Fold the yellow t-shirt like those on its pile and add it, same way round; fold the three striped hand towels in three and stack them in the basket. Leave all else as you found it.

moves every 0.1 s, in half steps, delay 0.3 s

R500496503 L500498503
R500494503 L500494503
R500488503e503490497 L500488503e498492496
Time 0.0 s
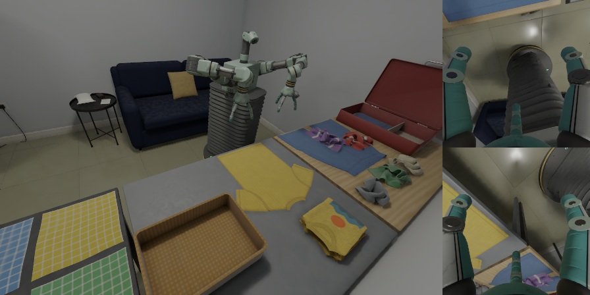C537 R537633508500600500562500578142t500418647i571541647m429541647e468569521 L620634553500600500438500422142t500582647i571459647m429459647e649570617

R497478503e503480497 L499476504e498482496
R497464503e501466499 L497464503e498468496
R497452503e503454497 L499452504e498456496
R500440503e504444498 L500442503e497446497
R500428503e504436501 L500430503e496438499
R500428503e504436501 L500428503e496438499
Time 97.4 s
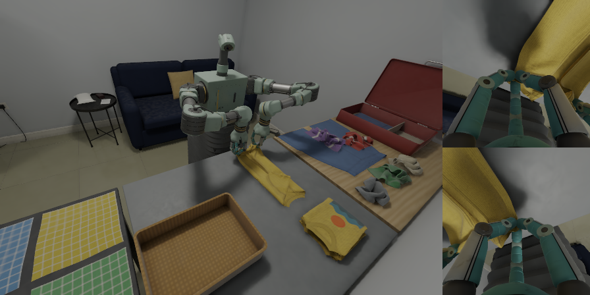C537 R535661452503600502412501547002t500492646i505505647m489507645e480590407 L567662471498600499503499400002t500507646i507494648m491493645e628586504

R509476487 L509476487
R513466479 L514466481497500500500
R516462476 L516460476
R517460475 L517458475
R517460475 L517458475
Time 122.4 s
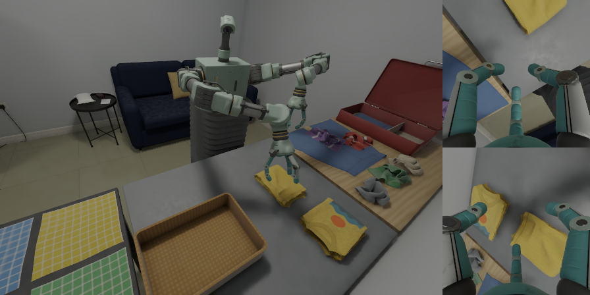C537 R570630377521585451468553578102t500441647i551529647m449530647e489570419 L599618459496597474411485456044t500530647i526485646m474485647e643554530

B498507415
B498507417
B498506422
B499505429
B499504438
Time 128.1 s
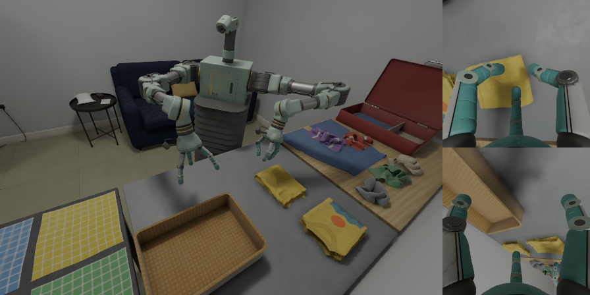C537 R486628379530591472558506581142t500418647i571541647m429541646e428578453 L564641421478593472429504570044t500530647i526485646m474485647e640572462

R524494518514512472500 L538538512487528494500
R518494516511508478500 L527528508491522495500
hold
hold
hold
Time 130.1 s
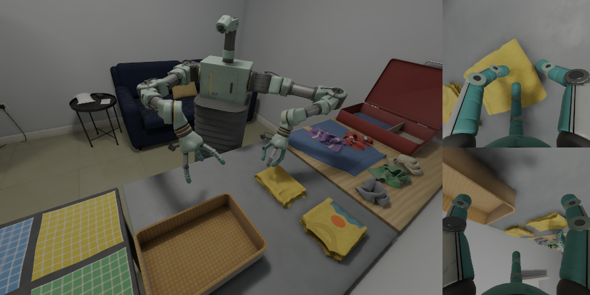C537 R493627383549585480563482575142t500418647i571541647m429541646e425585454 L573651423475592469447514584041t500545647i518490648m482490649e647581474

Li499501499m501500500
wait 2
L500506503499500499500
L502514504497502497500
L504522504494504498500
L504526504493504496500
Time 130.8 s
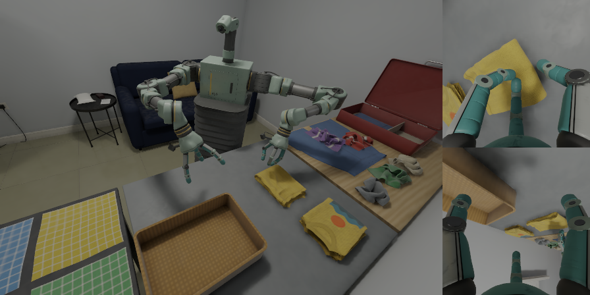C537 R493627383549585480563482575142t500418647i571541647m429541646e425585454 L573651422475592469447514584027t500545647i508495646m491495647e647581474

L504526504493504496500
L504528504
L504526504496504496500
L504526504496504496500
L503526503494502498500
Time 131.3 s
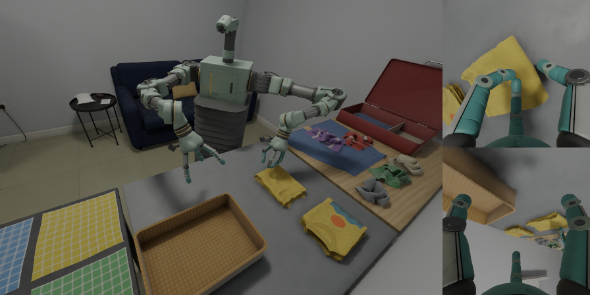C537 R493627383549585480563482575142t500418647i571541647m429541646e425585454 L574656423476591467449518584027t500545647i508495646m491495647e648582474

L502528504
L500528503
Re507502498 L500528503e493512486
L499528501e491512486
L499526501e492514488
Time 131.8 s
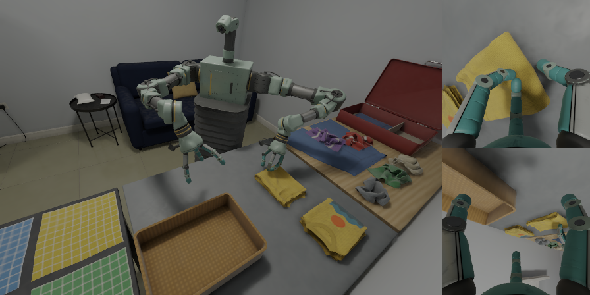C537 R493627383549585480563482575142t500418647i571541647m429541646e425585454 L575661423477591464451521585027t500545647i508495646m491495647e647583473

L499518501e494508489
Le495506493
hold
hold
hold
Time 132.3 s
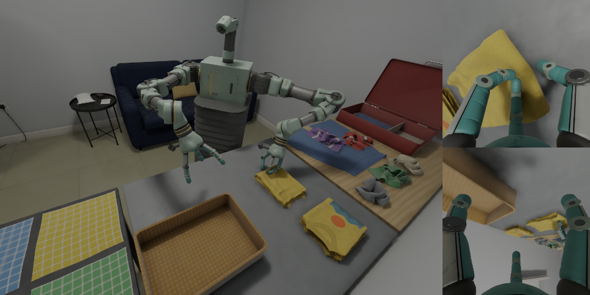C537 R493627383549585480563482575142t500418647i571541647m429541646e425585454 L575667423477591464451521585027t500545647i508495646m492495647e646585472

hold
hold
L497500503
hold
L497502503
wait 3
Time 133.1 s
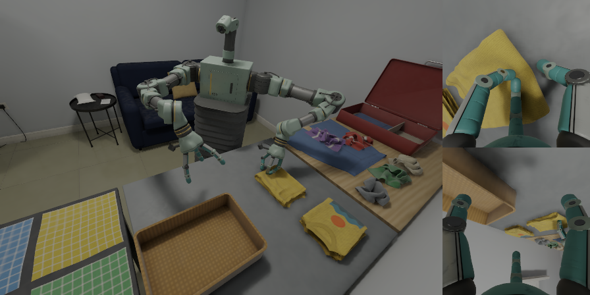C537 R493627383549585480563482575142t500418647i571541647m429541646e425585454 L574667423477590464451521585027t500545647i508495646m492495647e646586472

Lt500482500
Lt500483501
hold
Lt500494500
hold
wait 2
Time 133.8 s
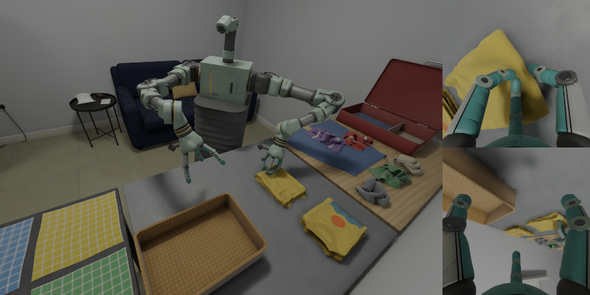C537 R493627383549585480563482575142t500418647i571541647m429541646e425585454 L574668423477591464451521585016t500529647i508495646m492495647e646586472

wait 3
Lt500493499i496502500m504503500
hold
Lt500493499i496503500m504503500
Lt500494500i495503500m505504500
Lt500495500i494503499m506504499
Lt500495500i493503499
Lt500493499
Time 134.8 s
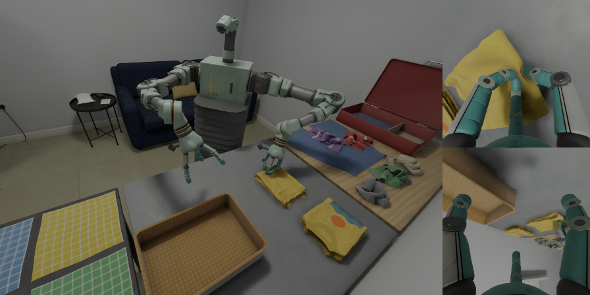C537 R493627383549585480563482575142t500418647i571541647m429541646e425585454 L574668423477590464451521585008t500521647i507496647m494496647e646586472

Lt500493499
Lt500494499
Lt500491496i485508492m514508492
Lt500484492i477512485m522513485
Lt500479488i472516478m528517478
Lt500480489
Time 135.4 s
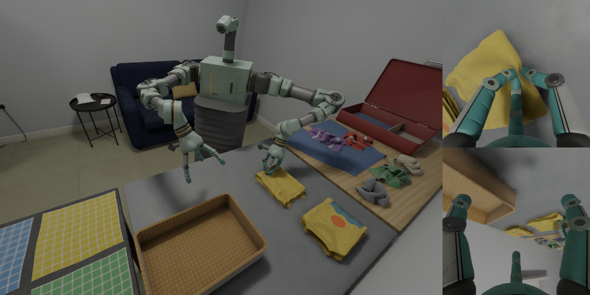C537 R493627383549585480563482575142t500418647i571541647m429541646e425585454 L574667423477590464451521585004t500517648i506497650m494496650e646586472

L500500503
hold
hold
hold
L499500501
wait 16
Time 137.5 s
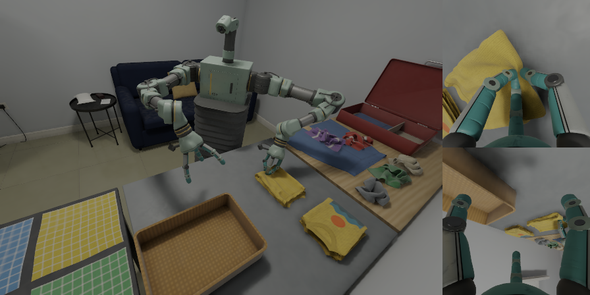C537 R493627383549585480563482575142t500418647i571541647m429541646e425585454 L575668423477590464451521585000t500515647i505499649m496497649e646586472

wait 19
Lt500473483i465519467m535520467
Lt500470480i461521460m539523460
Lt500469479i460521459m539523459
hold
hold
hold
hold
L499490501
L499482501501500499500
L500472500
L500468500
L499466499
L499466499
L500468497
L502468494
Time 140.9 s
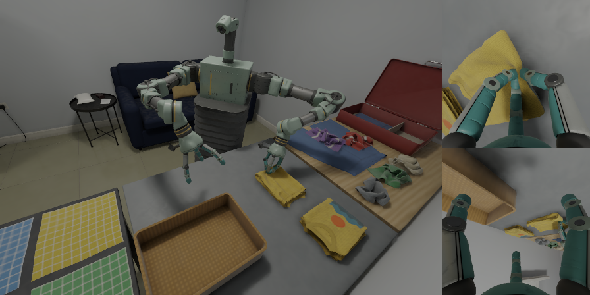C537 R493627383549585480563482575142t500418647i571541647m429541646e425585454 L575665422478591465451521585000t500514647i505499649m496497649e647585472

L505468494501500501500
L504468493
L505470494
L504470493503500500500
L504470493
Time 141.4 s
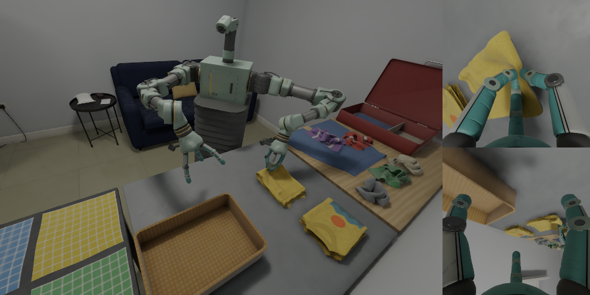C537 R493627383549585480563482575142t500418647i571541647m429541646e425585454 L575659421477591465451520585000t500514647i505499649m496497649e648584474

L504468493
L504470496501500501500
L504470496
L504468493503500503500
L504470493
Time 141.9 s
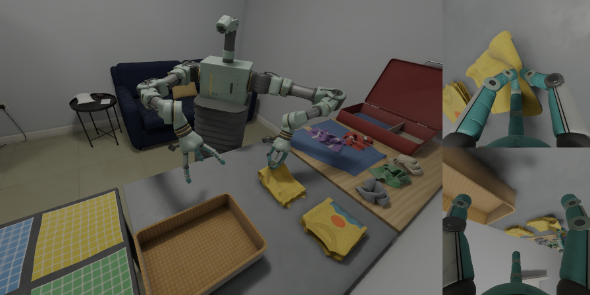C537 R493627383549585480563482575142t500418647i571541647m429541646e425585454 L576654420477591466451519585000t500514647i505499649m496497649e648583475

hold
L501486499
hold
hold
hold
